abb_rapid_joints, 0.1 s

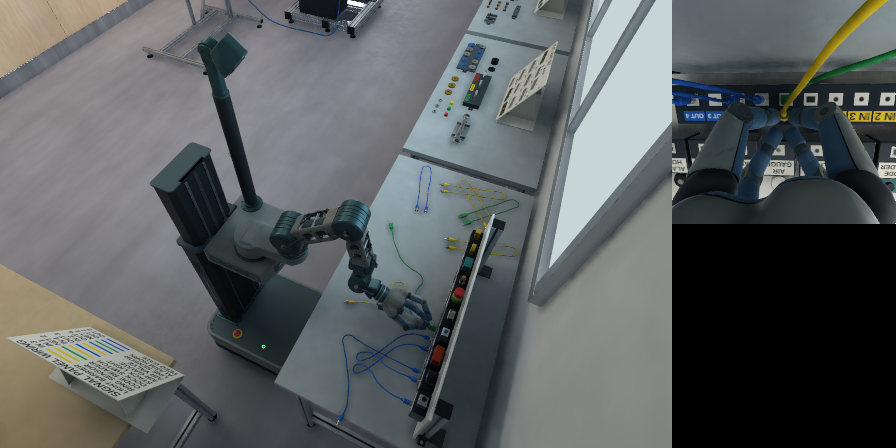R joints -4 -3 45 133 25 -70 -19, 735 -3 96, 96 -4 -28, 23 69 68, 16, tips 0 -20 157, 20 0 157, 0 15 155, -16 0 155. Torso joints 579. Base. Camera 706 -614 1385, -26 53 -81, 90 43 -1
MoveAbsJ [-3.5,-2.8,45.4,132.6,24.9,-69.6,-18.6], vmax, fine, tool0;
g_MoveTo 16.2;
Set_thumb [0.0,-19.9,157.1];
Set_index [19.9,0.0,157.1];
Set_middle [0.0,15.4,154.9];
Set_ring [-15.7,0.0,155.0];
Set_torso [578.5];
Set_base [0.0,0.0,0.0];

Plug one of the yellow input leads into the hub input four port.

MoveAbsJ [-1.7,-5.1,46.3,131.5,24.2,-69.6,-19.3], vmax, fine, tool0;
g_MoveTo 15.2;
Set_thumb [0.0,-18.3,156.1];
Set_index [16.3,0.0,155.7];
Set_middle [0.0,16.2,155.3];
Set_ring [-16.5,0.0,155.4];
